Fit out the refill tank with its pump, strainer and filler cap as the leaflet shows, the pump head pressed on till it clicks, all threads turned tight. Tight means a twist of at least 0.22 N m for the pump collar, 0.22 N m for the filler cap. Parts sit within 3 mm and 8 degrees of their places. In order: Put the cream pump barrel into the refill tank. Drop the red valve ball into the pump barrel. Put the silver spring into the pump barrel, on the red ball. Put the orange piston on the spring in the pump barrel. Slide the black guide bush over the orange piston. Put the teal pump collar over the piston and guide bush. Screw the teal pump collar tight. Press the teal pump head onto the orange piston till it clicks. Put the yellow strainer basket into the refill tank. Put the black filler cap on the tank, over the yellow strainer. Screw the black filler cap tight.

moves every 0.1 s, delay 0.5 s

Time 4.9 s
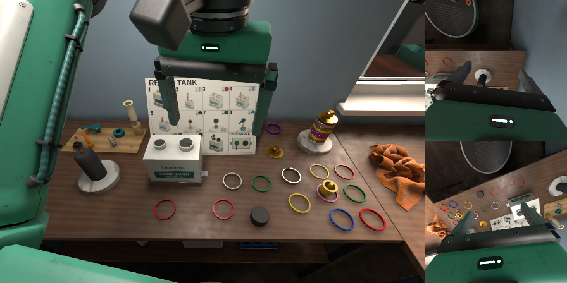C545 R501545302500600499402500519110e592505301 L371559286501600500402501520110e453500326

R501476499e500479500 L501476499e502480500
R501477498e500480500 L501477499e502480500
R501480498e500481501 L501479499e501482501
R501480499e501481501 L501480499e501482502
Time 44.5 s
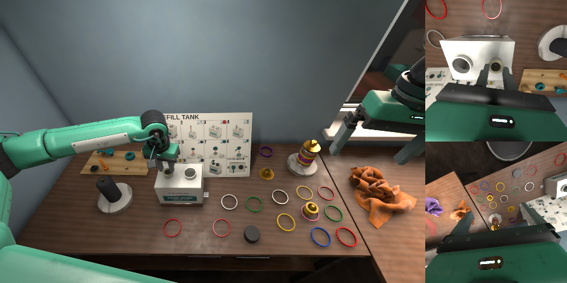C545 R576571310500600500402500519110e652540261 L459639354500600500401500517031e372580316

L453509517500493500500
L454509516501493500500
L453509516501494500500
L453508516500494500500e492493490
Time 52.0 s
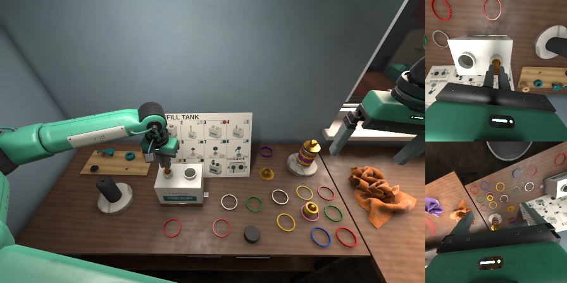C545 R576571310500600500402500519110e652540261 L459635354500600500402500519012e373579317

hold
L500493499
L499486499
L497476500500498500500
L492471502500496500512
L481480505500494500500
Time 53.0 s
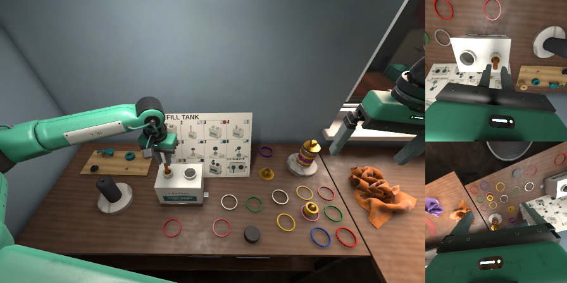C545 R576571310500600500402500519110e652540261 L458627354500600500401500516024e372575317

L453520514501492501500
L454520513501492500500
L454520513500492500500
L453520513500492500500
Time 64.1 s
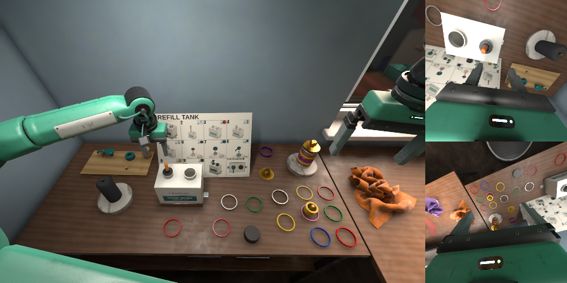C545 R576571310500600500402500519110e652540261 L447629364500600500400500492060e368574314

L465525528501483501500
L466527527500484500500
L466528527500484500500
L467529526501483500500
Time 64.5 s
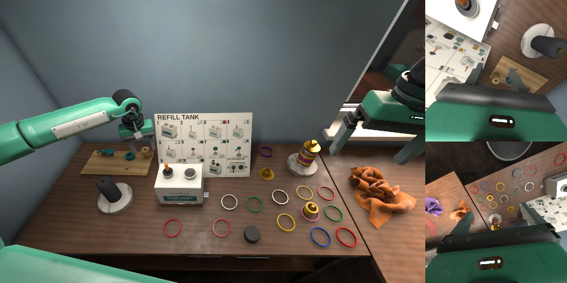C545 R576571310500600500402500519110e652540261 L431639378500600500406500467060e366576310

L468530526501483501500
L470531525501483501500
L474531521501485500500
L479529517501487500500
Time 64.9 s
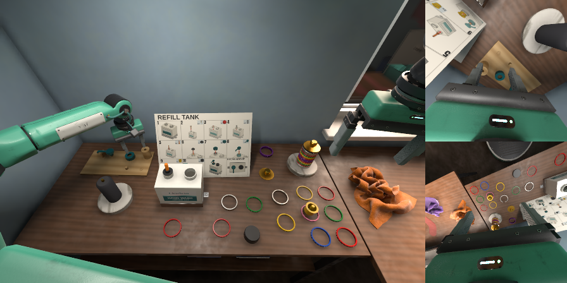C545 R576571310500600500402500519110e652540261 L415651390500600499417500444060e368580311

L487522511501491501500
L495514505501495501500
L499506501
hold
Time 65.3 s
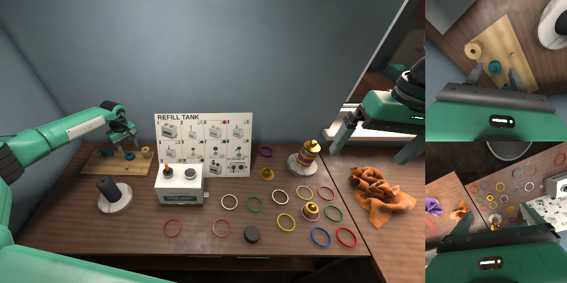C545 R576571309500600500402500519110e652540261 L402665401500600499434500425060e374586315

hold
hold
hold
hold
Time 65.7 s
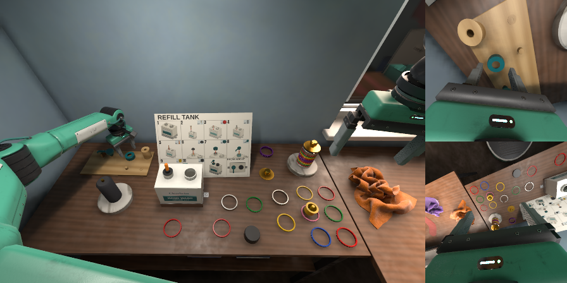C545 R576571309500600500402500519110e652540261 L398672405500600500441500419060e378589317

L501498499
L502498499
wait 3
L499504499
L498510499
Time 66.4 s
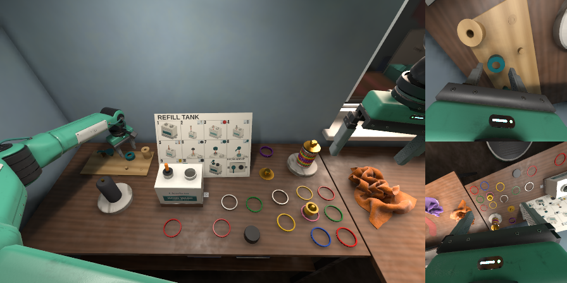C545 R576571309500600500402500519110e652540261 L398672405500600500441500419060e378589317

L498515499
L498517500
L499515499
L500511499
L500505499
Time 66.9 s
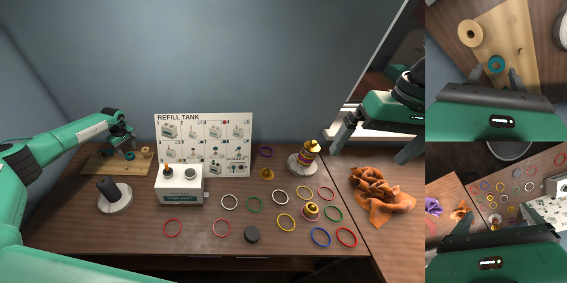C545 R576571309500600500402500519110e652540261 L398674405500600500441500419060e379590318

hold
hold
L500498498500500500482
hold
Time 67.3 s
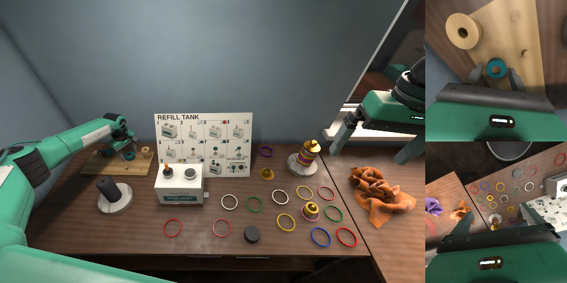C545 R576571309500600500402500519110e652540261 L398681405500600500441500419060e382593318

L500499499
hold
hold
hold
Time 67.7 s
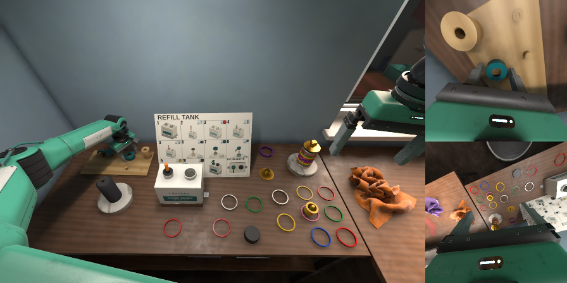C545 R576571309500600500402500519110e652540261 L398682405500600500441500419056e382594319

hold
L500496499500497500500
L501492499500494500500
L501486499500490500500
L501481498501486500500
L502478497501483500500
L504478496500482500500
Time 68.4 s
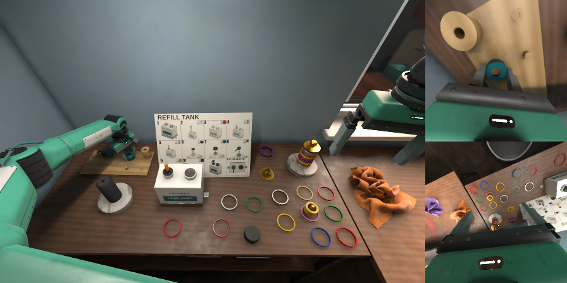C545 R576571310500600500402500519110e652540261 L398682405500600500441500419045e382594319

L504478496500481500500
L505479496500481500500
L505480495500481500500
L505480495500481500500
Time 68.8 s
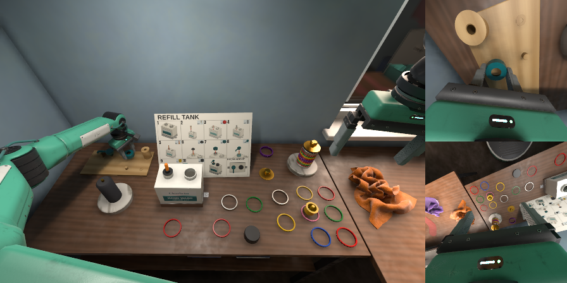C545 R576571309500600500402500519110e652540261 L398676405500600500456500410045e379590317

L505480495500481500500
L505480495500481500500
L506481494500481500500e496491499
L507482494500481500500
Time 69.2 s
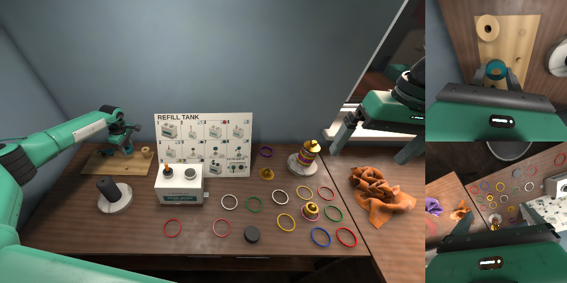C545 R576571309500600500402500519110e652540261 L400667403500600500484500401045e375587316

L508482493500481500500
L509484492500481500500
L509485492501481500500
L510486491501481500500
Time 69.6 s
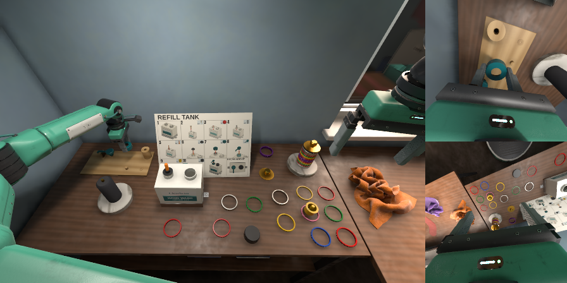C545 R576571309500600500402500519110e652540261 L402659402500600500513500401045e372584314

L511487491500481500500
L511487491500481500500
L511488490500481500500
L512488489500481499500
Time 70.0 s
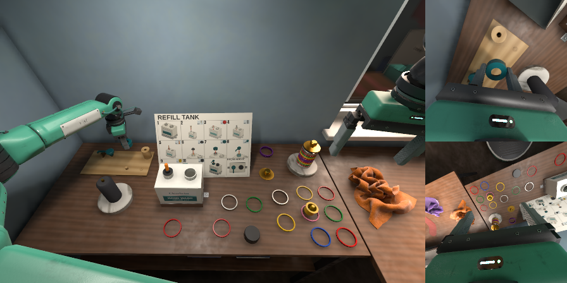C545 R576571309500600500402500519110e652540261 L405652399500600500541500409045e370581313

L512489489500481500500
L512490489500481500500
L514491489500481500500
L514491488500481500500
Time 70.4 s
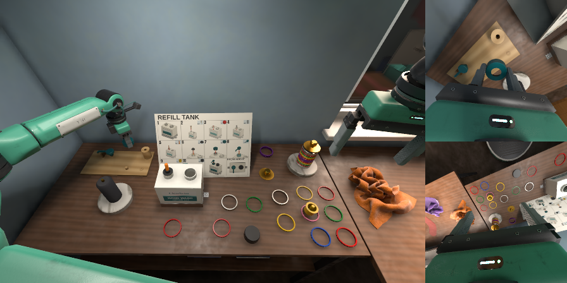C545 R576571309500600500402500519110e652540261 L410646395500600500565500424045e368580311

L514491488500481500500
L514491488500481500500
L514492487500481500500
L514492487500481500500
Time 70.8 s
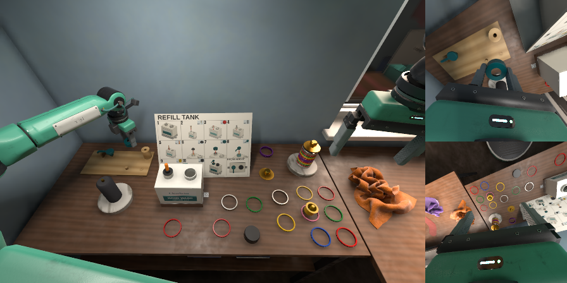C545 R576571310500600500402500519110e652540261 L415642391500600500584500446045e367580310

L515493487500481500500
L515493487500481500500
L515493487500481500500
L514492488500481500500
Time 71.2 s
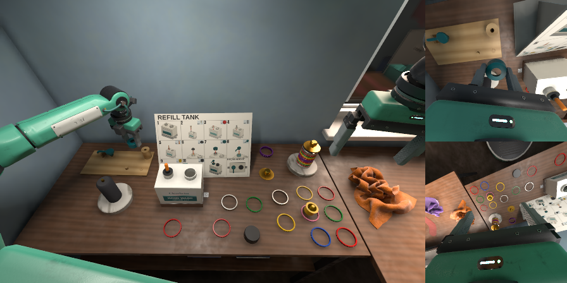C545 R576571310500600500402500519110e652540261 L420639387500600500595500469045e366579310

L515492488500481500500
L515493487500481500500
L515493487500481500500e502499503
L515492487500481500500
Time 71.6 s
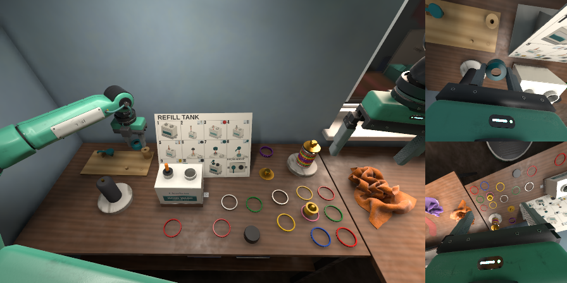C545 R576571310500600500402500519110e652540261 L427636381500600500600500501045e366580309

L514492487500481500500
L515493487500481500500
L515493487500481500500
L514493488500481500500
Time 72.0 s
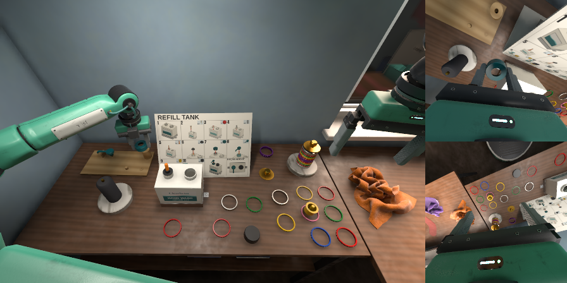C545 R576571310500600500402500519110e652540261 L433633375500600500596500530045e367580310

L514493488500481500500
L515493487500481500500
L515492487500481500500
L515493487500481500500
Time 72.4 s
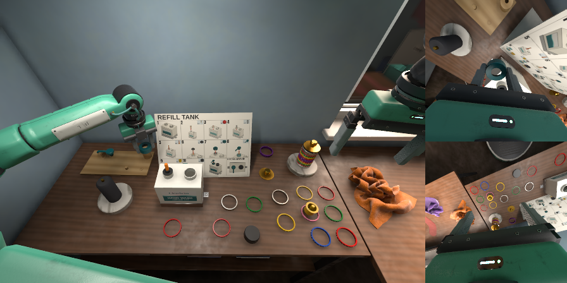C545 R576571310500600500402500519110e652540261 L440630370500600500583500556045e368580311

L514493487500481500500
L514494487500481500500
L515494487500481500500
L515494487500481500500
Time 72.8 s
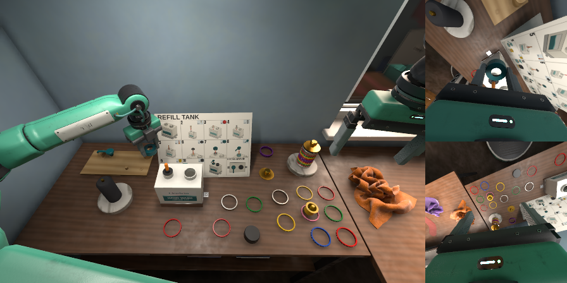C545 R576571310500600500402500519110e652540261 L446627365500600500564500577045e369581313

L514496487500481500500
L514498488500481500500
L511502490500482500500e507503505
L508505492500484500500
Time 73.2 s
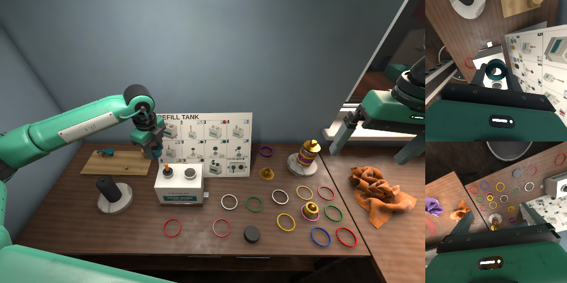C545 R576571310500600500402500519110e652540261 L452625360500600500539500592045e372583315

L504506495500489500500
L502506497500494500500
L500504499501497499500
L500501499
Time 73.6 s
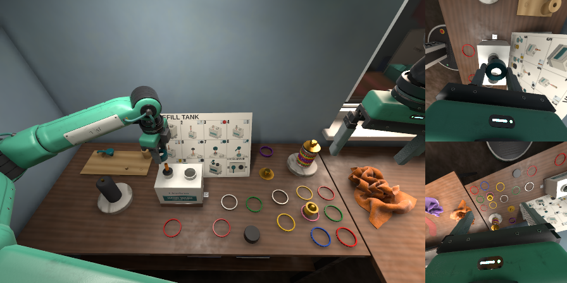C545 R576571310500600500402500519110e652540261 L458624355500600500511500599045e375584317

L500499499500500500500
L500499499
L500500499
L499504499
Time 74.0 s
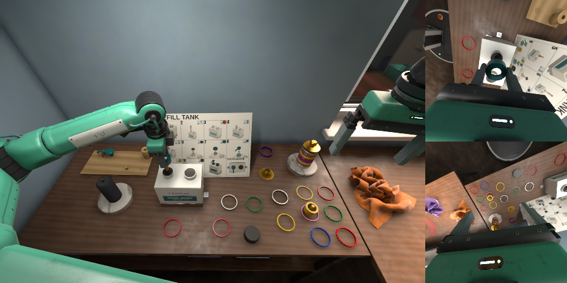C545 R576571310500600500402500519110e652540261 L460627353500600500496500600045e375586316

L498509500
L498516500
L499521499
L500523499
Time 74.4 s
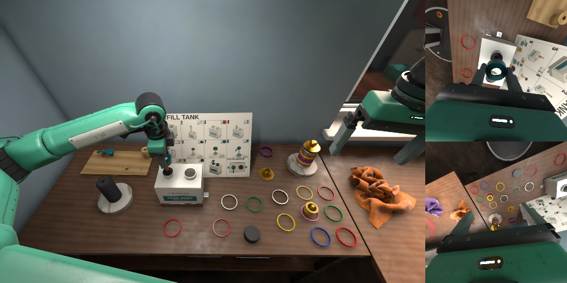C545 R576571310500600500402500519110e652540261 L460627353500600500496500600045e375586317

L500523499
L500518499
L500513499
L500509499
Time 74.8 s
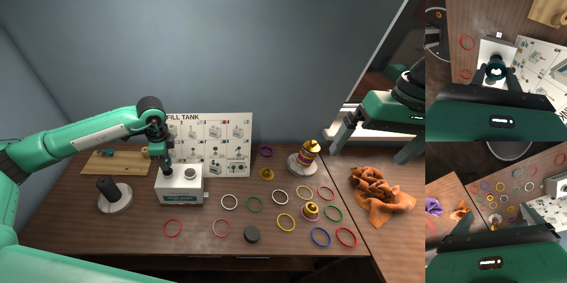C545 R576571310500600500402500519110e652540261 L460632354500600500496500600045e375588315

L500507498500502500500
L500503499500513500500
L500503499500527500500
L500503499500540500500
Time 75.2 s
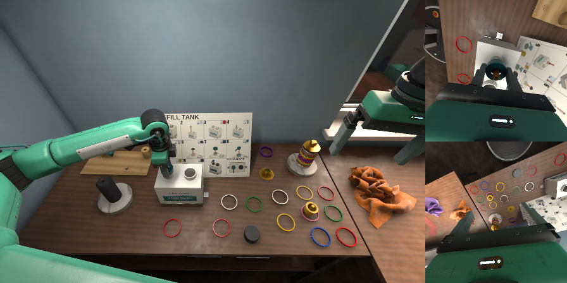C545 R576571310500600500402500519110e652540261 L460641354500600500496500600045e375592314

L499503499500549500500e499492503
L500503500500554500500
L500503500499554500500
L500503500499554500500
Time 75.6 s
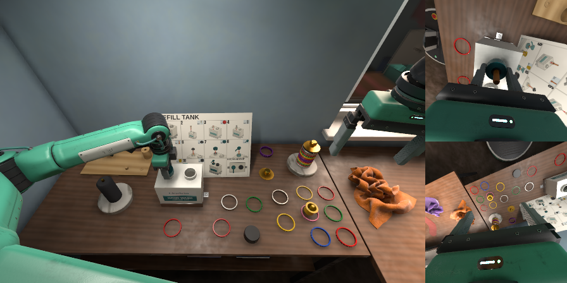C545 R576571310500600500402500519110e652541261 L460644354500600500509500600045e375592314

L500503500500554500500
L500502501500554499500
L500502501500554499500e500492503
L501502501500554499500
